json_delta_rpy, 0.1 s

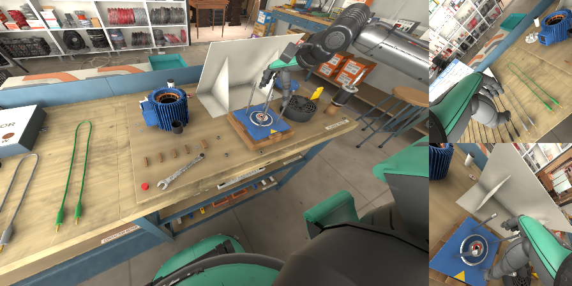R 442 -405 166, 1 -13 -99, 100 0 1, 96, tips 15 -12 123, 21 104 125, 4 106 125, -12 111 121, -29 100 105. L 378 324 275, 0 0 -100, -98 18 0, 40, tips 15 -19 124, 21 -74 126, 4 -75 125, -12 -75 122, -27 -77 109. Base. Head -25 43. Camera 135 -35 416, 56 -31 -77, -41 -91 6

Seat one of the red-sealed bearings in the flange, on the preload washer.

{"right": {"thumb": {"thumb_x": 0.0, "thumb_y": 1.2, "thumb_z": 1.0}, "index": {"index_x": 0.4, "index_y": -1.0, "index_z": 0.1}, "ring": {"ring_x": 0.2, "ring_y": -1.5, "ring_z": 0.3}}}
